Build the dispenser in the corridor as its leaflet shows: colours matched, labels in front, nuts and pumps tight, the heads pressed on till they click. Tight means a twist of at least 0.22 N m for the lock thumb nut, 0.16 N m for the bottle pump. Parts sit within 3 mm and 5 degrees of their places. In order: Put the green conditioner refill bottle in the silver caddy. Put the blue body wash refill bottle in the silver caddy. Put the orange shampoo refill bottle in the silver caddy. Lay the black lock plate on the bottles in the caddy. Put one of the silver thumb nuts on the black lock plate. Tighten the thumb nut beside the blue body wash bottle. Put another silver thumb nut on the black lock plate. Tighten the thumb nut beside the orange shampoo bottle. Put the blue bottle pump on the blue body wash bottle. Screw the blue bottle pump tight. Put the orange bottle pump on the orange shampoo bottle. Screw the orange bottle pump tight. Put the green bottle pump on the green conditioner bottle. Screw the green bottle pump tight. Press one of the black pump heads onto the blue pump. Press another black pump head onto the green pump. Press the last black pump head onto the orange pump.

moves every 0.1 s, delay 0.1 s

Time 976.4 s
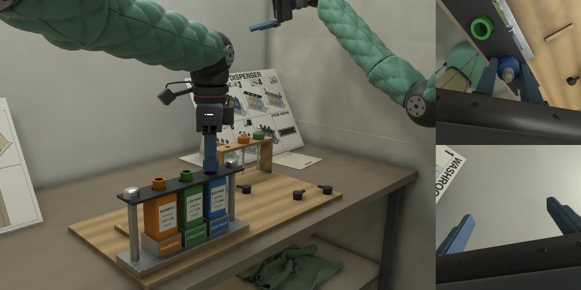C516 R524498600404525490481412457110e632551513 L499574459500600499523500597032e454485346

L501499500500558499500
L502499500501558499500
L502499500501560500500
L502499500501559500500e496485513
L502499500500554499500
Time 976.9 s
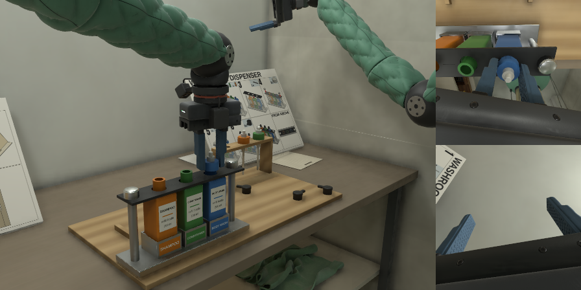C516 R524497600404525490481412457110e632551513 L499574459500600499596500530032e452477350

L502499500500536499500
hold
hold
hold
L502499500501501500515
L502499500500501500509
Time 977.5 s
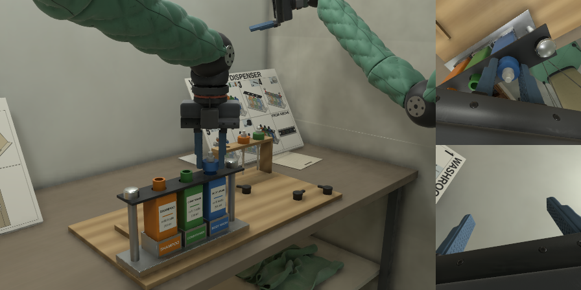C516 R524498600404525490481412457110e632551513 L499574459500600499600500498032e451474351

hold
L501499500
L501499500500488500500
L501499499500467500500
L501499499500451500500
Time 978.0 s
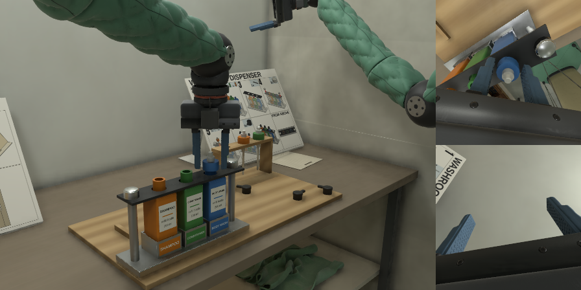C516 R524498600404525490481412457110e632551513 L499574459500600499600500503041e451475351

L501498499500445500500
L501498500500445501500e504515499
L502499500500445501500
L502499500500445501500
L502499499500445500500e504513499
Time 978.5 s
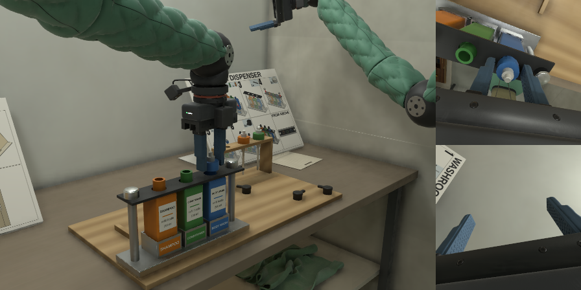C516 R524497600404525490481412457110e632551513 L499574459501600499558500582041e453482348

L501499500500445500500
L501498500500444500500
L501499499500444501500
L501499499500443501500
L501499500499445500500e506516502
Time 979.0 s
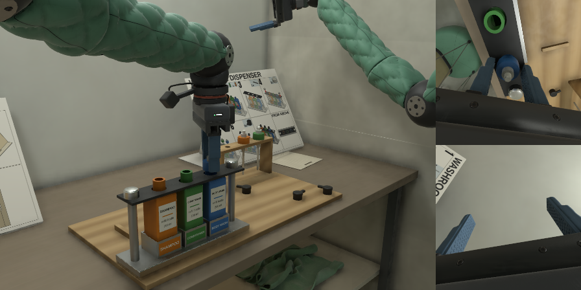C516 R524498600404525490481412457110e632551513 L499574459501600500464500593041e455489344

L502499500500446500500
L501498500500445500500
L502499499500444500500e506515499
L501499500500444500500
L501499500499444501500
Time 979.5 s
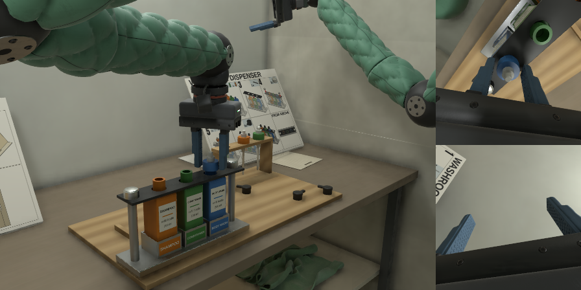C516 R524498600404525490481412457110e632551513 L499574459501600500403501523041e458496341

L502499500499445500500
L502498500500446500500
L501498500500445501500e508517500
L501499499500445501500
L502499500500444501500
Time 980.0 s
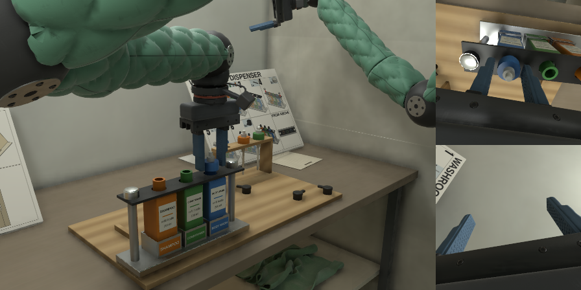C516 R524498600404525490481412457110e632551513 L499574459500600500427500432041e462505339

L502499500500445500500e510519501
L501498500500444500500
L501499499500444500500
L502499499500444501500e512520502
L501499500500445501500
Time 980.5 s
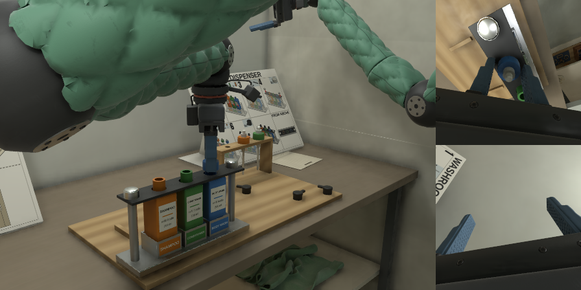C516 R524498600404525490481412457110e632551513 L499574459501600500517500401041e468514337

L501499500500457500500
L501499499500478500500
hold
L501498500
L501499500500500500460
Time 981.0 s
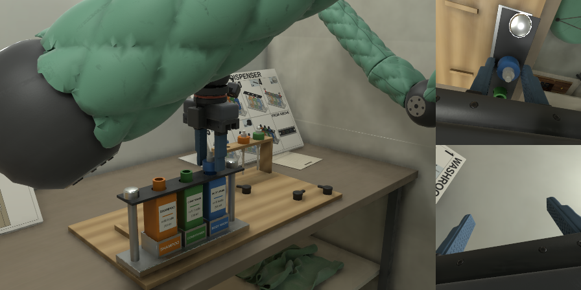C516 R524497600404525490481412457110e632551513 L499574459500600500569500428041e472520336

hold
hold
hold
L502499500500512500500
L502499500500533500500e490487509
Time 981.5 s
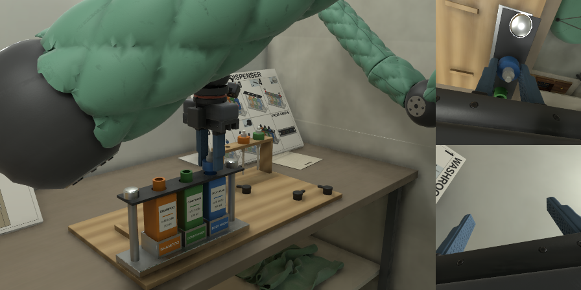C516 R524498600404525490481412457110e632551513 L499574459500600500569499428032e472520336

L501499500500549500500
L501499500500554500500
L501499500500554500500
L501499500500556500500e489482509
L501499500501556500500
